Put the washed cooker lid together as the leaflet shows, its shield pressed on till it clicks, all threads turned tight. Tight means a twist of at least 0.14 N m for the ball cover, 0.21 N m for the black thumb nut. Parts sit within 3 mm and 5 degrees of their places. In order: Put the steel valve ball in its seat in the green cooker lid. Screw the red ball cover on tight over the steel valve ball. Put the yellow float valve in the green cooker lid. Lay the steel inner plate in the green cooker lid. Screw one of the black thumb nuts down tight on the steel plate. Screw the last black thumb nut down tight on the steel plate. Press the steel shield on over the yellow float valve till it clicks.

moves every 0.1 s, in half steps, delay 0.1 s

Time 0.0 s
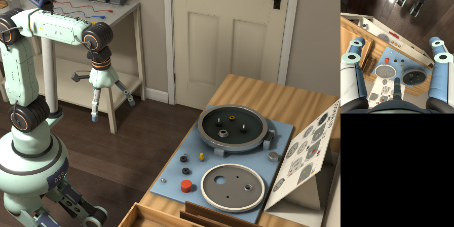C536 R441709550500600500539500592142t500418647i571541647m429541647e364653588

hold
R500494500
R500480500e500482500
R500464500e500464500
R502452499e500456500
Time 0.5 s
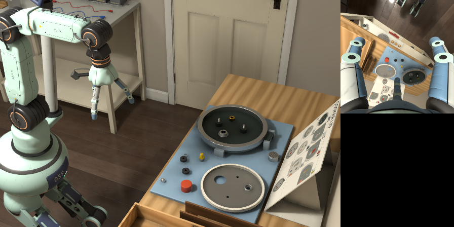C536 R441704551500600500539500592142t500418647i571541647m429541647e364650588

R502448499e500458500
R500452500e500458500
R500460500e500458500
R502462499e498456501
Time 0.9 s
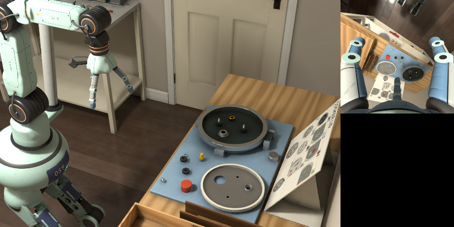C536 R441694550500600500539500592142t500418647i571541647m429541647e364641588

R500470500e498454501
Re498466501
R500502500
hold
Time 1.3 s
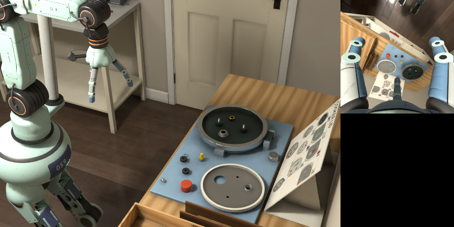C536 R442691550500600500539500592142t500418647i571541647m429541647e364634588

hold
hold
hold
B503502500
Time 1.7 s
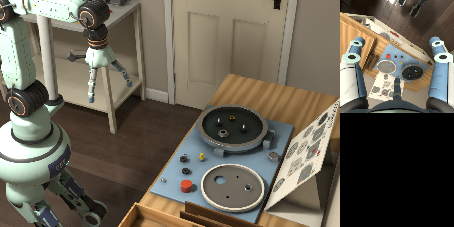C536 R441690550500600500539500592142t500418647i571541647m429541647e363634588

R500498500 B507507500
B513513500
B520519500
B526523500
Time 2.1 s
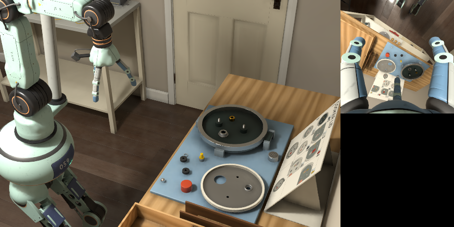C536 R447690553500600500539500592142t500418647i571541647m429541647e370634591

B530527500
B533531500
B536534500
B538535500
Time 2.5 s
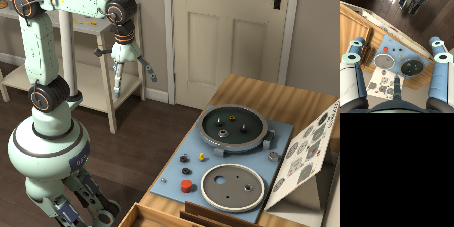C536 R466690559500600500539500592142t500418647i571541647m429541647e389634597

B538536500
B537535500
B536534500
B534532500
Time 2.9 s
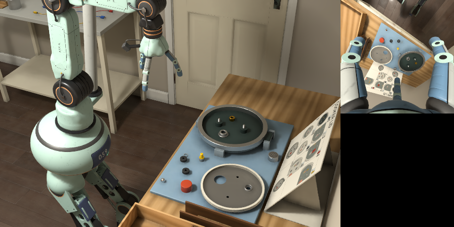C536 R487690567500600500539500592142t500418647i571541647m429541647e410634605

B530528500
B526524500
B521519500
B516514500
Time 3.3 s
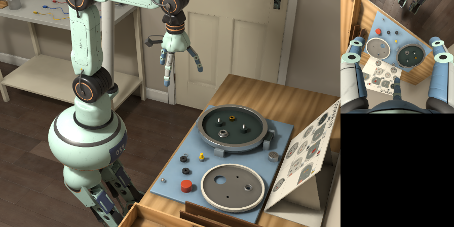C536 R503690572500600500539500592142t500418647i571541647m429541647e425634610

B509509500
hold
hold
hold
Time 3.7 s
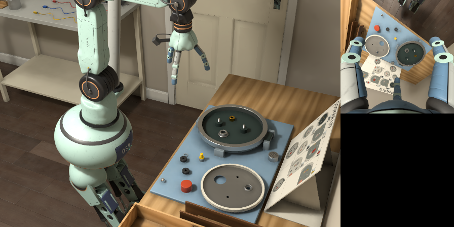C536 R505690573500600500539500592142t500418647i571541647m429541647e428634611

hold
hold
hold
hold
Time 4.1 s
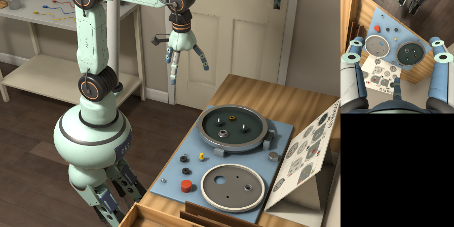C536 R506690573500600500539500592142t500418647i571541647m429541647e428634611

hold
hold
R492516488t500507500i494497500m506497500
R481534474t500512500i490494500m510494500
R467556456t500511500i490494500m510494500
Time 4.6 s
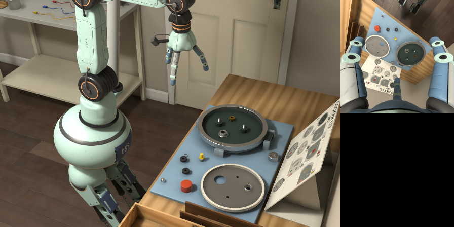C536 R504693571500600500539500592140t500422647i567539647m433539647e427634612

R458574442t500509499i491495499m509495499
R453586436t500506500i491495500m509495500
R449590433t500505500i490495500m510495500
R453592436498502501500t500505500i490494500m510494500
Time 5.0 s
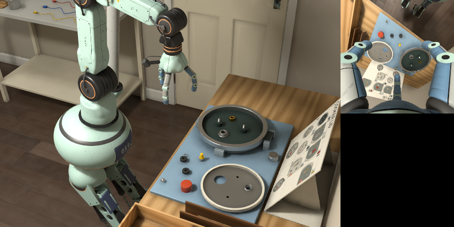C536 R495709559500600501539499592113t500434647i555532647m445532647e429634612

R457598441t500507500i490494500m510494500
R465606452t500508500i490494500m510494500
R474614466t500508500i490494500m510494500
R481620476t500508500i490494500m510494500
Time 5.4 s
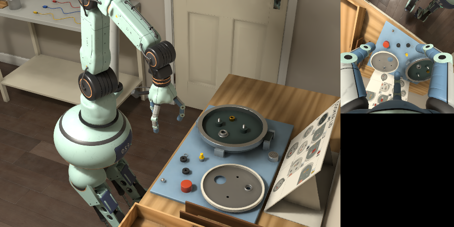C536 R487732547500600501540499592089t500442647i543525647m456525647e436635606

R487620482t500508500i490494500m510494500
R490620489498502501500t500509500i489494500m511494500
R492618493t500511500i489494500m511494500
R496606495t500512500i489494500m511494500
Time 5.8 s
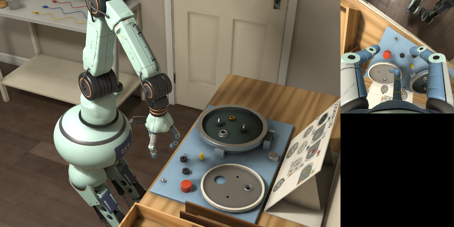C536 R484758544499600501541500591064t500452647i532518647m468518647e446639593

R497588499t500512500i490494500m510494500
R498564501t500512500i495497500m505497500
R500542500t500513500i496498500m504498500
R500520500t500504500i498498499m502499499
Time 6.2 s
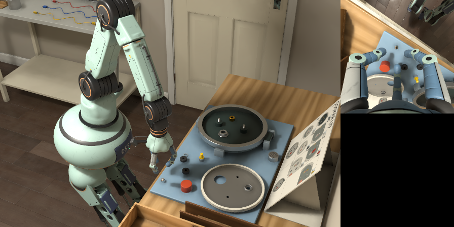C536 R484775543499600500541500591039t500467647i522513647m478513647e453644584

Rt500507497i488493495m512493495
Rt500505500i499500500m501500500
Rt500509497i491495496m508495496
R502504499t500515495i486492492m514492492
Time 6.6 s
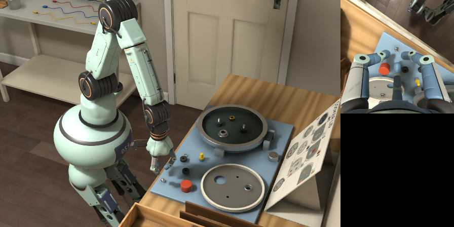C536 R484777543500600500541500591024t500476646i516509645m484509645e454644584

R502520499t500500501i505502502m496502502
R504540498t500495503i509505504m491505504
R504554498
R501556497
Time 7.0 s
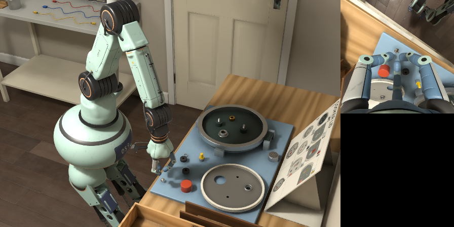C536 R484783543500600500541500591024t500478646i517510646m483510646e458648579

R500544500
R500530500t500505500i496498500m504498500
R500514500i496498500m504498500
Rt500505500i496498500m504498500
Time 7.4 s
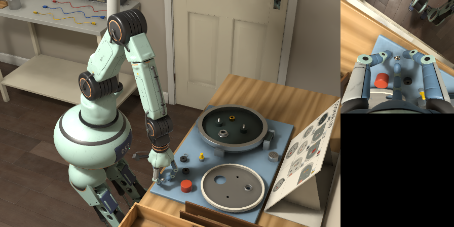C536 R484792542499600500541500591026t500479647i518510647m481511647e462652574

Rt500505500i496498500m504497500
Rt500505500i496498500m504497500
Rt500505500i496497500m504497500
Rt500505500i496497500m504498500
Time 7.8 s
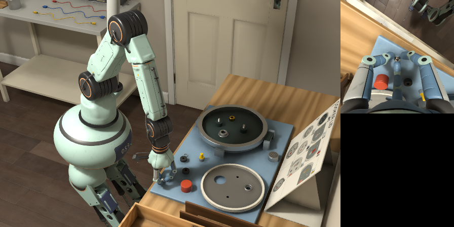C536 R484791542500600500541500591015t500485647i514508647m486508647e462652575

Rt500501500i498499500m502499500
Rt500503498i496498497m504498497
Ri495498497
hold
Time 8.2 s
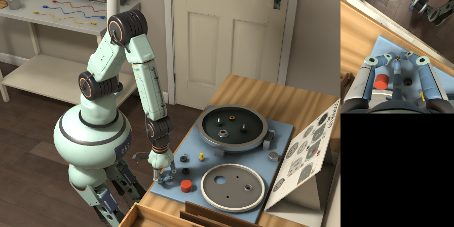C536 R484791542500600500541500591012t500486647i513507647m487507647e462652575

Ri496498498
Rm504498499
hold
hold
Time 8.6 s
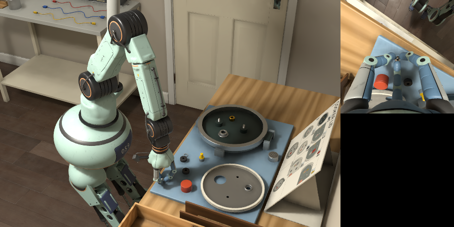C536 R484791542500600500541500591012t500487646i512507646m487507646e462652575

R501478502
R504454505
R520428519
R540412536
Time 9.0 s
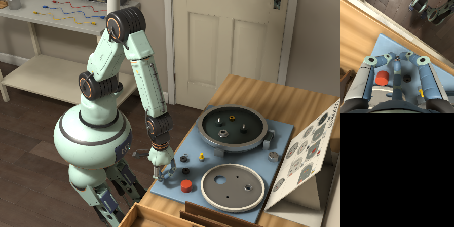C536 R485785543500600500541500591012t500487646i512507646m487507647e458647581

R561424557
R578448573
R591470580502500499500
R592484584
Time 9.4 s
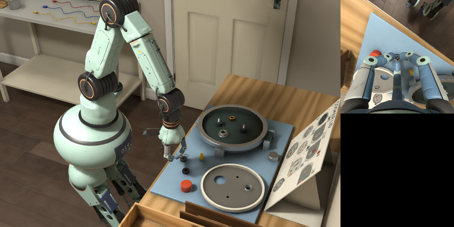C536 R499770557499600499541501591012t500487646i512507646m487507647e456642593

R596492587
R596494587
R596496587
R594496587
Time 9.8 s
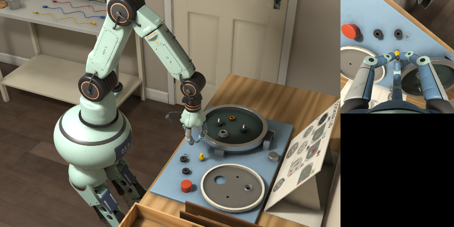C536 R520768575499600499541501591012t500487646i512507646m487507647e463645598

R595498589
R592500584
R584506575
R569512564
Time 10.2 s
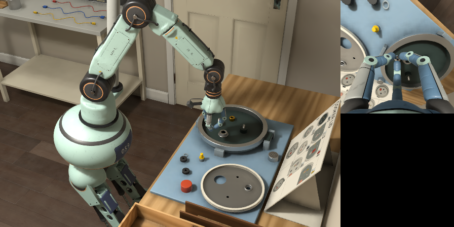C536 R539767594499600499541501591012t500487646i512507646m487507647e475650603

R541520538
R520526517
R506518504
R500508500
